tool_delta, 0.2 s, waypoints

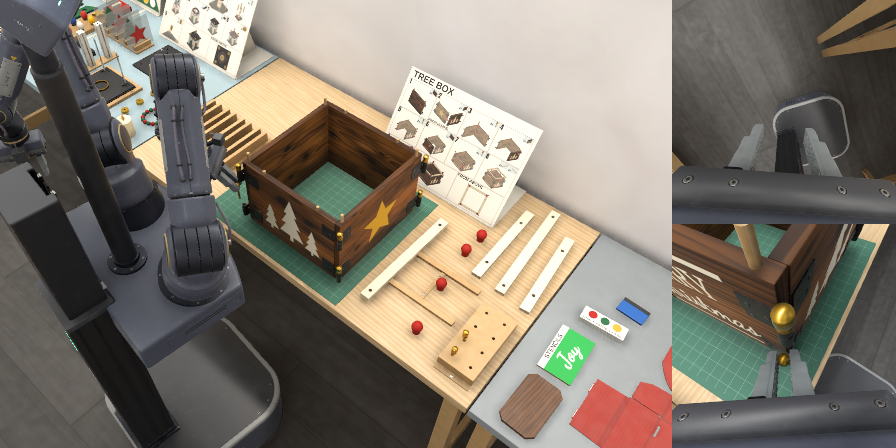R -258 1182 1129, 61 79 -9, -14 0 -99, 13. L -786 1150 1138, 0 100 0, 94 0 33, 46. Base. Camera 1313, 1 77 64, 100 -1 0

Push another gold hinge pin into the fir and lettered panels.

R508502508500500500487 L500500500 B500500500
